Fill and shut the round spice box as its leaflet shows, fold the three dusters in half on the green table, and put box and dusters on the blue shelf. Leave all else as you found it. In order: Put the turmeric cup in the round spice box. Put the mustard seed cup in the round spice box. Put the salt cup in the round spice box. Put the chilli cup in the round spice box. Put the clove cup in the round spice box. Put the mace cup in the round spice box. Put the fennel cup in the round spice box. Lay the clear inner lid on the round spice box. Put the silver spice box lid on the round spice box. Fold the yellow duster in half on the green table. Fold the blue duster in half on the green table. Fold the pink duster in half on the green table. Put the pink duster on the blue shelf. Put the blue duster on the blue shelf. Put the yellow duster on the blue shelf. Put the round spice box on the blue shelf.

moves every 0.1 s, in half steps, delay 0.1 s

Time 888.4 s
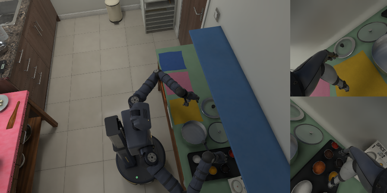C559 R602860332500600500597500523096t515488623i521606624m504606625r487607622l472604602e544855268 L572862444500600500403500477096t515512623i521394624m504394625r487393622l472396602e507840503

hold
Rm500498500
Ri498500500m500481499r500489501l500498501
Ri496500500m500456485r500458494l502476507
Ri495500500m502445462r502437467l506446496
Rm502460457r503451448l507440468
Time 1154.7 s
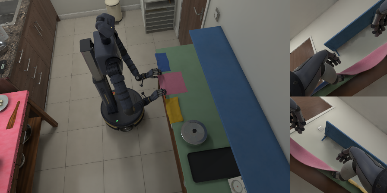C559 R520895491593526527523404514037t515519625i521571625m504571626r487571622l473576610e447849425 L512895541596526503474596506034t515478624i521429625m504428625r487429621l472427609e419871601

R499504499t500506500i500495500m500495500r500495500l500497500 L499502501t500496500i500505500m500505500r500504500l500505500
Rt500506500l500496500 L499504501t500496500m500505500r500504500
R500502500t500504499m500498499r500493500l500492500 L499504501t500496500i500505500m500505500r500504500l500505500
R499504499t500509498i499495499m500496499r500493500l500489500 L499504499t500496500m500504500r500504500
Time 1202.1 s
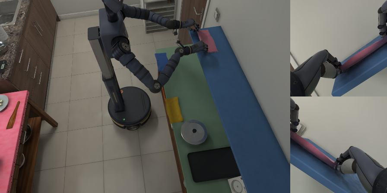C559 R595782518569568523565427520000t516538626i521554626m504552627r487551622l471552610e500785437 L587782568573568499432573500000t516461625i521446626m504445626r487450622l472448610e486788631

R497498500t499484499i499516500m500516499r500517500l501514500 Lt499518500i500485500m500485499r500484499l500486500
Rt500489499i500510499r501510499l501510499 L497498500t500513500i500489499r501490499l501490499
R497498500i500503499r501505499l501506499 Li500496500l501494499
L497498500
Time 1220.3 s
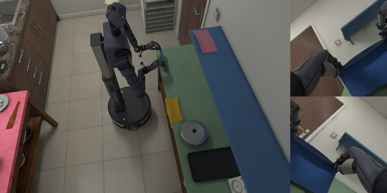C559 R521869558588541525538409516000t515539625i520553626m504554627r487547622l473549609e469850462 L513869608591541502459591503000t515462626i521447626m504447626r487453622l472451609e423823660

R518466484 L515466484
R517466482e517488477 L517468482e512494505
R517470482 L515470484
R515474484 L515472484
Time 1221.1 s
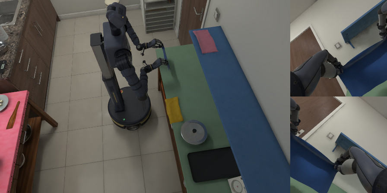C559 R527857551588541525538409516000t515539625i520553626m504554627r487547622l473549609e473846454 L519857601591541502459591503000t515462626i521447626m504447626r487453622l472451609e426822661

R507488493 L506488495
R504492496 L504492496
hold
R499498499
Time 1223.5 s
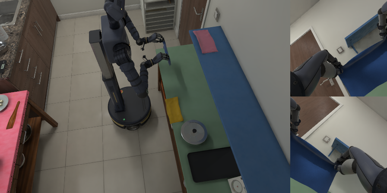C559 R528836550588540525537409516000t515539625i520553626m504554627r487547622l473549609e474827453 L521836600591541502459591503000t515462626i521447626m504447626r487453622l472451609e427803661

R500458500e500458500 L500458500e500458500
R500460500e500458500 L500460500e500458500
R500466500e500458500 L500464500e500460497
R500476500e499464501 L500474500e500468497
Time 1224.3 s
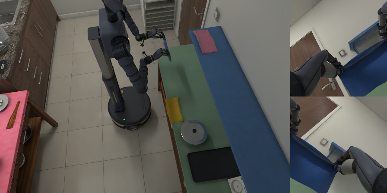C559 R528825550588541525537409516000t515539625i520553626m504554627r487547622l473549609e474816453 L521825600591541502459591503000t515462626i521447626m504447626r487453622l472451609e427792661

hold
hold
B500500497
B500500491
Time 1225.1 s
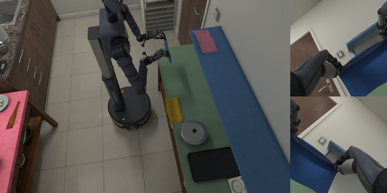C559 R529825544589540520538409514000t515539625i520553626m504554627r487547622l473549609e468816450 L524825594591541496459591506000t515462626i521447626m504447626r487453622l472451609e435792660

R500500497 B500500458
B500500453
L501500499 B500500447
B500500442
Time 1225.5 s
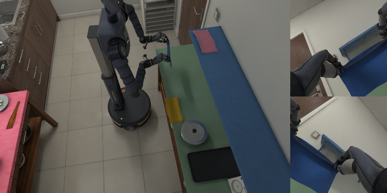C559 R529825529591540509540409509000t515539625i520553626m504554627r487547622l473549609e456816443 L531824580590541485460591511000t515462626i521447626m504447626r487453622l472451609e452793656

B500500437
B500500433
R499500499 B500500429
B500500425
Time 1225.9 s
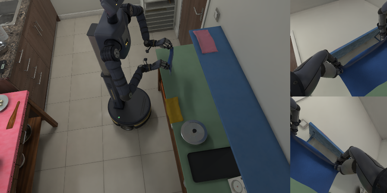C559 R526825508591540491541409501000t515539625i520553626m504554627r487547622l473549609e437816438 L538825557585541467463591518000t515462626i521447626m504448626r487453622l472451609e476793647

B500500422
R499498499 B501500420
L499500499 B501500418
B500500416
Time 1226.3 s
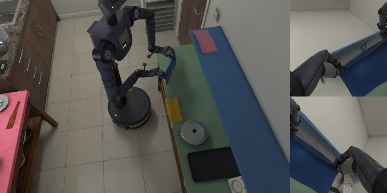C559 R516824483586540470540409491000t515539625i520553626m504554627r487547622l473549609e413815436 L539824528575541448469591526000t515462626i521447626m504448626r487453622l472451609e501793630

B500500415
B500500414
B500500414
Ri500487495 B500500415
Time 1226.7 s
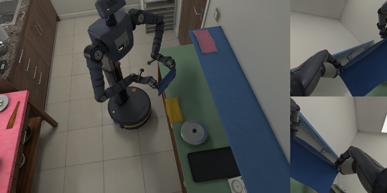C559 R500824460576540449536409481000t515539625i520553626m504554627r487547622l473549609e388815441 L534825498560541431476591534000t515462626i521447626m504448626r487453622l472451609e522793606

B500500417
B500500419
B500500421
B500500423
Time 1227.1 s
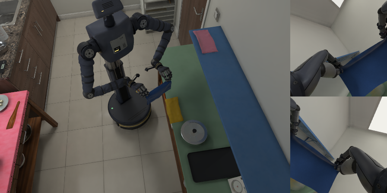C559 R479825442561540432531409473000t515539625i521553626m504554627r487547622l473549609e365815451 L521825471541541418485591538000t515462626i521447626m504448626r487453622l472451609e536793578

B500500426
B500500431
B500500435
B500500439
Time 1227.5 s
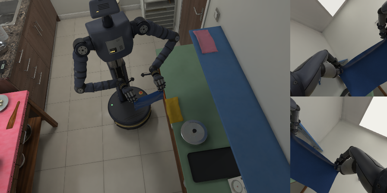C559 R457825431545540420524409467000t515539625i521553626m504554627r487547622l473549609e349815464 L504825450522541411494591541000t515462626i521447626m504448626r487453622l472451609e543793552

L501498501 B500500444
B500500450
R501500501 L501500501 B500500456
B500500462
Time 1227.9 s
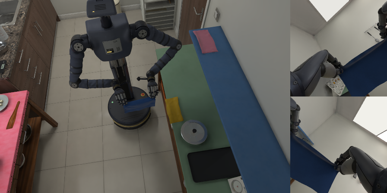C559 R440824426531540414518409464000t515539625i521553626m504554627r487547622l473549609e339816476 L489824437507541409501591541000t515462626i521447626m504448626r487453622l472451609e544793533

B500500467
B500500474
B500500480
L501500501 B500500487
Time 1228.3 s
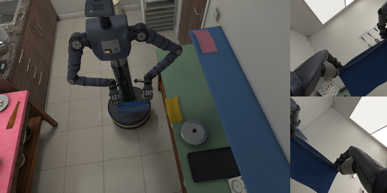C559 R430825425523540411515409462000t515539625i521553626m504554627r487547622l473549609e334816483 L480825431499541409504591541000t515462626i521447626m504448626r487453622l472451609e544793523

R503500500
B503500499
B510500500
L501500499 B520500500
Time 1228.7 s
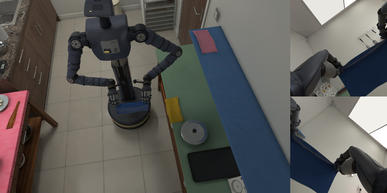C559 R428824424521540411514409462000t515539625i521553626m504554627r487547622l473549609e334816482 L478824430497541409505591541000t515462626i521447626m504448626r487453622l472451609e544792520

R499502493 B529500500
B538500500
B545500499
B552500499
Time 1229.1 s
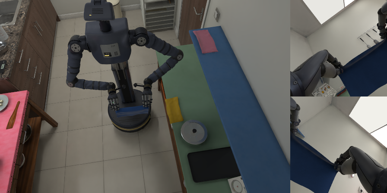C559 R430824411521540411514409462000t515539625i521553626m504554627r487547622l473549609e336816467 L480824416497541409505591541000t515462626i521447626m504448626r487453622l472451609e545792504

B558500499
B563500500
B566500500
B569500499
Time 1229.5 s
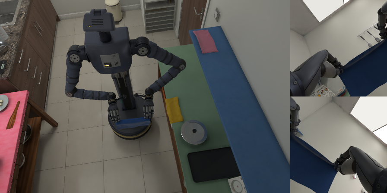C559 R432824385521540411514409462000t515539625i521553626m504554627r487547622l473549609e339816440 L483824391497541409505591541000t515462626i521447626m504448626r487453622l472451609e548792478

B570500499
B569500499
B567500500
B565500500
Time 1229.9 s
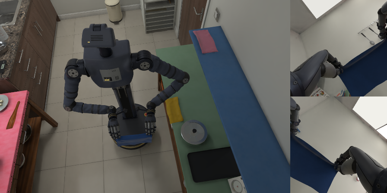C559 R435825355521541411514409462000t515539625i521553626m504554627r487547622l473549609e342816411 L486825360497541409505591541000t515462626i521447626m504448626r487453622l472451609e551792448

B561500500
B555500499
B549500499
R500498506500500500500 B542500500
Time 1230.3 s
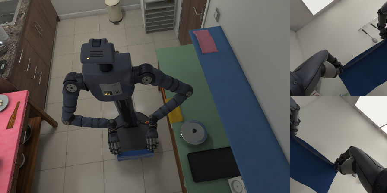C559 R438825329521541411514409462000t515539625i521553626m504554627r487547622l473549609e344816387 L488825334497541409505591541000t515462626i521447626m504448626r487453622l472451609e554792423

B533500500
B524500500
B515500500
B507500500
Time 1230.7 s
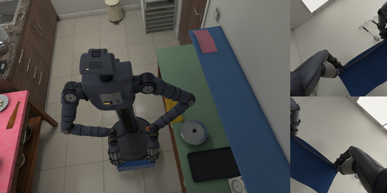C559 R439825315521541411514409461000t515539625i521553626m504554627r487547622l473549609e346816375 L490825321497541409505591541000t515462626i521447626m504448626r487453622l472451609e555792412

B501500503
R498498504 B500500509
B501500517
B501500524
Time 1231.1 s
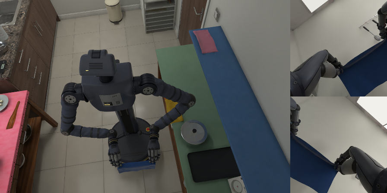C559 R441824316522541411515409462000t515539625i521553626m504554627r487547622l473549609e347816373 L491824322498541409505591541000t515462626i521447626m504448626r487453622l472451609e556792414

L503502497 B501500530
R501500499 B502500535
B503500541
B503500547
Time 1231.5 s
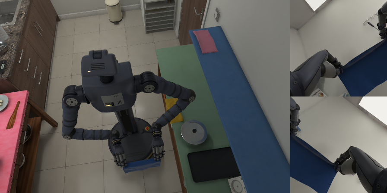C559 R452825316531541414518409463000t515539625i521553626m504554627r487547622l473549609e353816364 L501825327507541409501591541000t515462626i521447626m504448626r487453622l472451609e556792426

R501500501 B503500552
B503500557
L501500501 B504500562
B504500566
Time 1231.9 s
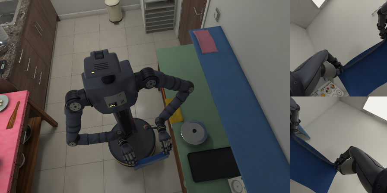C559 R469825320544541420524409467000t515539625i521553626m504554627r487547622l473549609e365816350 L517825339521541411494591541000t515462626i521447626m504448626r487453622l472451609e555792446

B505500570
B505500574
B505501577
B504501580
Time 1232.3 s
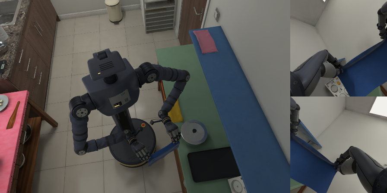C559 R492825329560541431530409473000t515539625i521553626m504553627r487547622l473549609e384816336 L534825357540541418486591539000t515462626i521447626m504448626r487453622l472451609e548792471

R501498501500498500500 L501498501 B505501582
B505501583
B505501584
B505501585
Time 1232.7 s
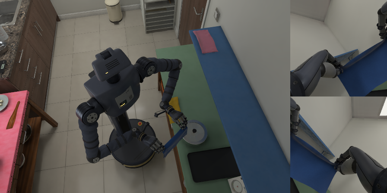C559 R515824345576541449536409481000t515539625i521553626m504553627r487547622l473549609e408816324 L548824383559541430477591534000t515462626i521447626m504448626r487453622l472451609e533792497

B506501586
L499500501 B505501585
B505501584
B505501582
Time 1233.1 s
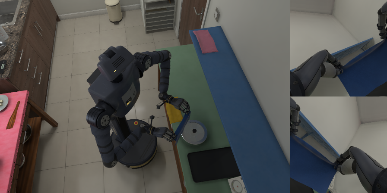C559 R533825367586541470540409491000t515539625i521553626m504553627r487547622l473549609e436816320 L556825412575541448469591527000t515462626i521447626m504448626r487453622l472451609e512792519

B505501580
R499500499 B504501578
B504501575
B504501572
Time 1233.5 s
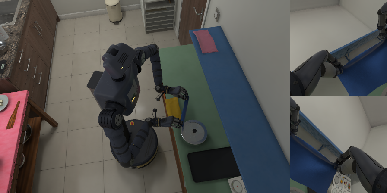C559 R545825391591541491541409501000t515539625i521553626m504553627r487547622l473549609e461816322 L556825441585541467463591518000t515462626i521447626m504448626r487453622l472451609e489792533

B504501568
B504501564
L501500499 B504501559
B503501554
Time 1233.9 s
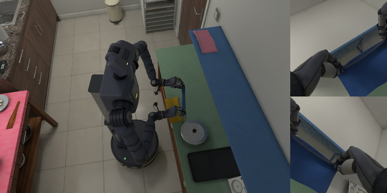C559 R550825416591541512540409510000t515539625i521553626m504553627r487547622l473549609e481816328 L550825466590541487460591510000t515462626i521447626m504448626r487453622l472451609e467792541

B502501549
R499500499 B502501544
B502501538
B502501532
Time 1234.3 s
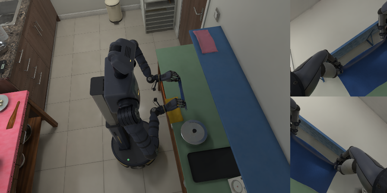C559 R551825429588541523538409515000t515539625i521553626m504553627r487547622l473549609e494816335 L545824480591541498459591505000t515462626i521447626m504448626r487453622l472451609e451792544

L500500497 B501501526
R500500497 B501501519
R500500497500502500500 B501501513
R500498497
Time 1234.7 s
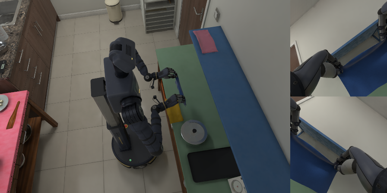C559 R550825437587541529537409518000t515539625i521553626m504553627r487547622l473549609e500816338 L541825487591541505459591502000t515462626i521447626m504448626r487453622l472451609e444792544

L501500499
hold
hold
hold
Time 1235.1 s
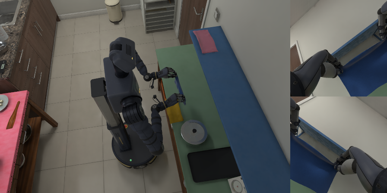C559 R550824437587541529537409517000t515539625i521553626m504553627r487547622l473549609e500816338 L541825487591541505459591502000t515462626i521447626m504448626r487453622l472451609e444792544

hold
B500500500
hold
hold
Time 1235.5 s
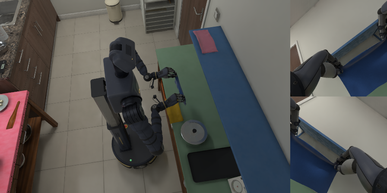C559 R550824437587541529537409517000t515539625i521553626m504553627r487547622l473549609e500816338 L541825487591541505459591502000t515462626i521447626m504448626r487453622l472451609e444792544

hold
hold
hold
hold
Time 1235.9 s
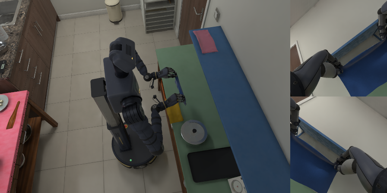C559 R550824437587541529537409517000t515539625i521553626m504553627r487547622l473549609e500816338 L541825487591541505459591502000t515462626i521447626m504448626r487453622l472451609e444792544

hold
hold
R500494500 L500494500
R501488501 L503488500
R504480502 L504480502
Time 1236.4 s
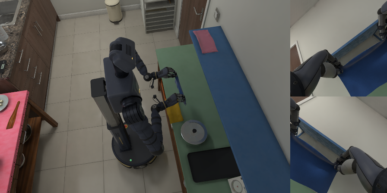C559 R550823437587541529537409517000t515539625i521553626m504553627r487547622l473549609e500816338 L541823487591541505459591502000t515462626i521447626m504448626r487453622l472451609e444792544

R504474502 L505474503
R506468500 L507466502
R507462502 L510460502
R508452503 L511454503
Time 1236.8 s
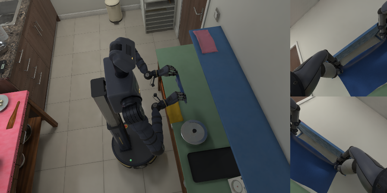C559 R552815438587541529537409518000t515539625i521553626m504553627r487547622l473549609e501815338 L543815488591541505459591502000t515462626i521447626m504448626r487453622l472451609e444789546

R510446505500500503500 L511448503500502503500
R511440503e519494507 L511440503
R511434503500502500500e525492510 L514434506
R512430505500502500500 L514430506
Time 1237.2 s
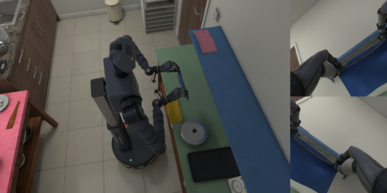C559 R554804439586542528538409517000t515539625i521553626m504553627r487547622l473549609e505814339 L545804488590542504457590502000t515462626i521447626m504448626r487453622l472451609e445783550

R512428505 L515428505500500500500
R512428505 L515428505
R512428505500500500500e531490523 L517428507
R517428507e537486526 L519428507499502501500e515464516
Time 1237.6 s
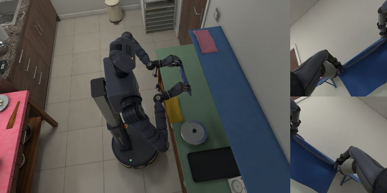C559 R557788440586543528539410517000t515539625i521553626m504553627r487547622l473549609e510812344 L548788490590543504457590502000t515462626i521447626m504448626r487453622l472451609e447777553

R521428508500500503500e536486532 L522430507
R526432509e538482533 L526432509501500501500
R529434509e539478532 L532434509501500501500
R536438508500502500500e541476531 L536436510
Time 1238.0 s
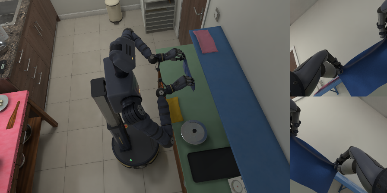C559 R562773442586544528540410518000t515539625i521553626m504553627r487547622l473549609e518809350 L554774491590544503456590502000t515462626i521447626m504448626r487453622l472451609e451771555

R541440509e542472532 L540440512
R545442511e539470529 L545442511
R549446513500500503500e538468528 L549444513499500501500
R553450511e537466523 L552450513500502503500
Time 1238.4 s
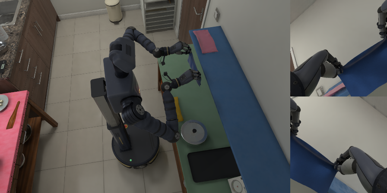C559 R572761444585545527542411517000t515539625i521553626m504553627r487547622l473549609e527802357 L564761494589545503455589502000t515462626i521447626m504448626r487453622l472451609e458769555

R556454512e534464520 L556454514
R559462512500502500500e530466516 L560462513
R564470512e526468514 L564468512500500500500
R566478511e522472510 L566478511
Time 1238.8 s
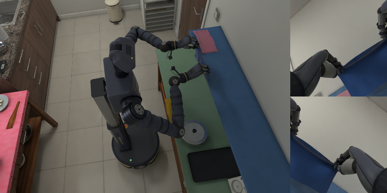C559 R585753447585546526542411517000t515539625i521553626m504553627r487547622l473549609e534795361 L577753497589546502454589503000t515462626i521447626m504448626r487453622l472451609e467768553

R566486511501500501500 L564486512
R562494509 L560494510499500501500
R553498509 L555496510
R546498507500500500500 L548498508501502501500
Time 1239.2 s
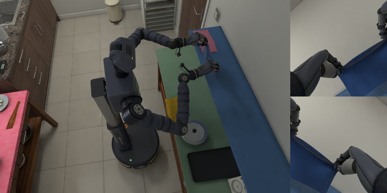C559 R599751449585546526543411517000t515539625i521553626m504553627r487547622l473549609e537791363 L591751499589546502454589502000t515462626i521447626m504448626r487453622l472451609e477769550

R541500506 L541500506
R534500505 L534500505500500500500
R527498503500500500500e510486502 L527500503
R521498503 L520498504
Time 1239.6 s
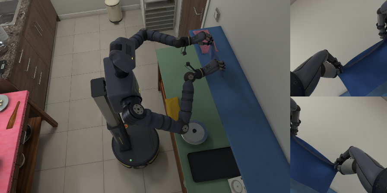C559 R606751450585547526544412517000t515539625i521553626m504553627r487547622l473549609e539788364 L599751500588547502453588503000t515462626i521447626m504448626r487453622l472451609e482770548

R514500501 L515498502
R506500500
hold
hold
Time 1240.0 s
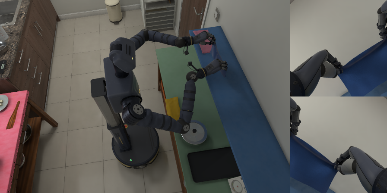C559 R608751451585547526544412517000t515539625i521553626m504553627r487547622l473549609e539788364 L601751501588547502453588503000t515462626i521447626m504448626r487453622l472451609e483770547

hold
hold
R500500500
hold
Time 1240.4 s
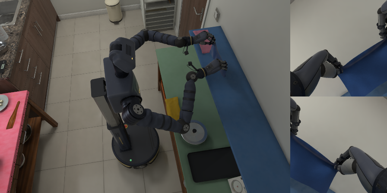C559 R608751451585547526544412517000t515539625i521553626m504553627r487547622l473549609e539788364 L601751501588547502453588503000t515462626i521447626m504448626r487453622l472451609e483770547

hold
hold
hold
hold
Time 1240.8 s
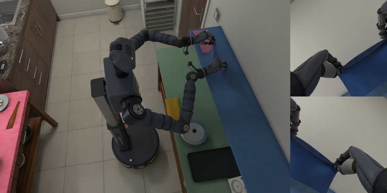C559 R608751451585547526544412517000t515539625i521553626m504553627r487547622l473549609e539788364 L601751501588547502453588503000t515462626i521447626m504448626r487453622l472451609e483770547

R506500500 L506500500
R514502501 L514502501
R523502501 L523504501e516492494
R528504502 L528504502e517494492
R535506503 L535504503e522504486
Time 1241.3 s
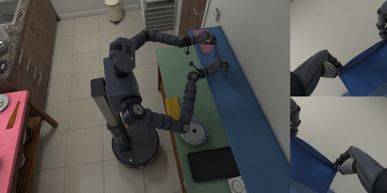C559 R612751451585547526544412517000t515539625i521553626m504553627r487547622l473549609e540787365 L604751501588547502453588503000t515462626i521447626m504448626r487453622l472451609e486769545

R541506504 L542506505e527506482
R549506504499500501500 L551506506
R556508506 L556508506
R560510508 L559510506
